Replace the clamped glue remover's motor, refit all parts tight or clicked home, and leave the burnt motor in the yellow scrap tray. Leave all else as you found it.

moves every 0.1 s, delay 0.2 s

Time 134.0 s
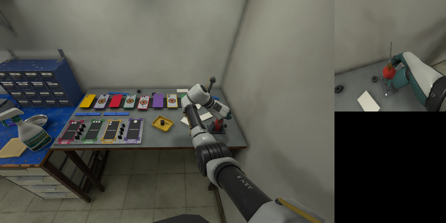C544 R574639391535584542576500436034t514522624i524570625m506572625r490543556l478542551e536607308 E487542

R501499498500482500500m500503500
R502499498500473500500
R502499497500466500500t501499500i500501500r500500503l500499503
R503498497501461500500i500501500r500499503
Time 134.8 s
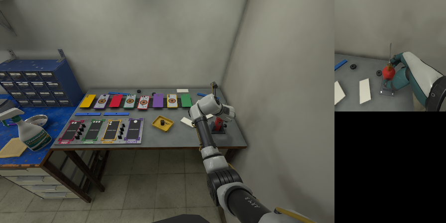C544 R575640391508584554599500485043t514517624i524575625m506576625r490542559l478541553e548625290 E487542

R502497501501456500500r500500502
R502498501500457500500r500500502
R501498501500460500500t500502500i500498500m500498500r500499502l501499502
R501497501501466500500t500505500i500496500m500495500
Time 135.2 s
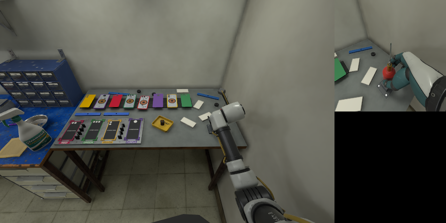C544 R575639392471584546584500554043t515517624i524575625m506576625r490541564l478540557e569626279 E487542

R501498501500474501500i500496500
R501498501500484501500t500504500i500496500m500496500
Rt500506499i499498500m500497499
R499498499500503500500t501516497i499494499m500494498r500500498l500501498
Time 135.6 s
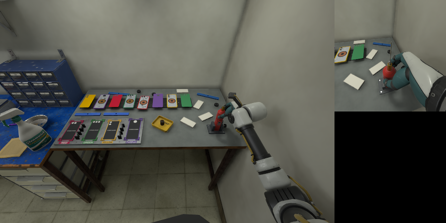C544 R574639392452584526548500588037t515520624i524572625m506573625r490540566l479539559e586618278 E487542

R499498498500511500500t502525493i498490497m500490496r500500497l501500497
R499498497500522500500t502526493m500489496l501500497
R498498497500533500500t502526493i499488497m500487496r500500497l501500498
R498498497500540500500r500500497l500500498
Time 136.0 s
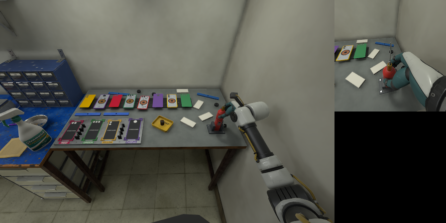C544 R574639392452584527549500587034t515522624i524570625m506572625r490540564l479539557e586618278 E487542

R497498497500542500500m499487496l500500498
R497498498499544500500i498489498r500500497l500500498
R497498498499544499500t502524494i498490498m499488497l500501498
R497498498500544499500t502522494i499491498m500490497r500501497l500501498
